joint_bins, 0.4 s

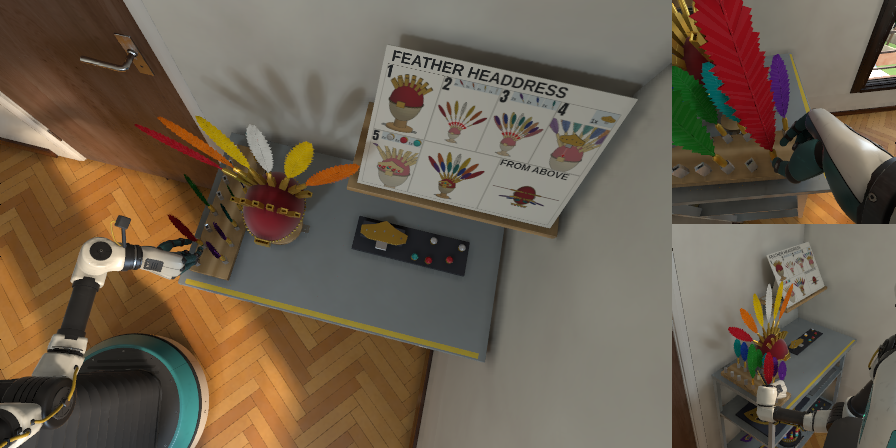R joints 14 5 64 -50 -77 150, 471 -425 89, 53 -39 -75, -58 -81 1, 10, tips 15 29 124, 15 65 125, 7 44 74, -10 40 66, -21 39 59. Torso joints 449. Base. Camera 207 -776 1171, 28 -2 -96, -2 -100 1

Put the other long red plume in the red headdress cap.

137 130 106 128 137 136 28 128 128 128 128 128 128 128 128 128 128 128 128 128 128 128 128 128 128 128
